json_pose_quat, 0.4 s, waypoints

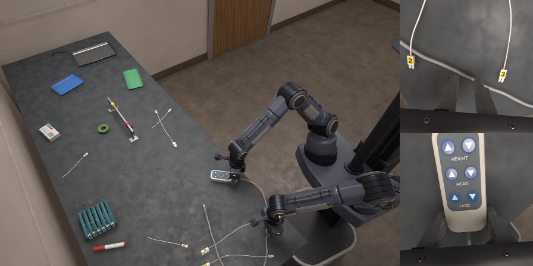R 533 -202 22, 0 0 -100, -55 -84 0, 54. L 537 95 45, 1 0 -100, -19 -98 0, 21. Base. Camera 996 416 1239, -27 -59 -76, -91 41 0
{"right": {"position": [0.533, -0.202, 0.022], "rotation": [0.001, -0.959, 0.284, 0.000], "gripper": 0.054}, "left": {"position": [0.537, 0.095, 0.045], "rotation": [0.001, 0.996, -0.094, 0.003], "gripper": 0.021}, "base": [0.000, 0.000, 0.000]}

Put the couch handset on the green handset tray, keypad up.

{"right": {"position": [0.533, -0.202, 0.023], "rotation": [0.001, -0.959, 0.284, -0.001], "gripper": 0.045}, "left": {"position": [0.553, 0.173, 0.035], "rotation": [0.002, 0.997, -0.083, 0.002]}}
